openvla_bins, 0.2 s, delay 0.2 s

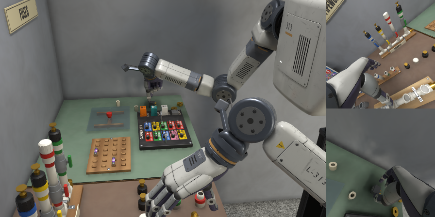R -59 -54 1371, 0 89 46, 12 -45 88, 23, tips 15 20 125, 15 73 126, 6 44 74, -10 40 66, -21 39 59. L 38 189 564, 0 89 45, 99 -5 10, 96, tips 15 12 123, 21 -106 124, 4 -106 125, -13 -107 122, -28 -104 102. Base. Camera 629, 0 -89 -46

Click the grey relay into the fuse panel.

128 135 132 128 128 128 61 128 128 128 128 128 128 128 128 128 128 128 128 128 128 128 128 128 128 128 128 128 255 128 128 128 128 128 128 128 128 128 128 128 128 128 128 128 128 128 128
